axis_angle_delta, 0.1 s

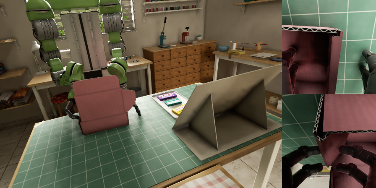R 506 -56 61, 64 0 -77, 0 100 0, 29, tips 19 -20 130, 18 25 131, -18 20 130, -18 -20 131. L 485 149 14, 1 -1 -100, -4 100 -1, 126, tips 18 74 147, 18 -74 147, -18 -74 147, -18 74 146. Base. Camera 1206 88 453, -89 19 -41, 25 96 -9

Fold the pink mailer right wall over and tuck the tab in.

right position: 0.6 0.1 -1.3; rotation: 0.02 1.00 0.00 1.8; gripper: 2.7; index: 0.0 -0.2 -0.1; middle: 0.0 0.1 0.0; ring: 0.0 0.0 0.0
left position: -0.4 0.5 -1.7; rotation: 0.99 0.12 -0.11 4.8; gripper: 11.7; thumb: 0.0 0.0 0.0; index: 0.0 3.7 0.7; middle: 0.0 0.1 0.1; ring: 0.0 0.0 0.0
base: 0.0 0.0 0.0
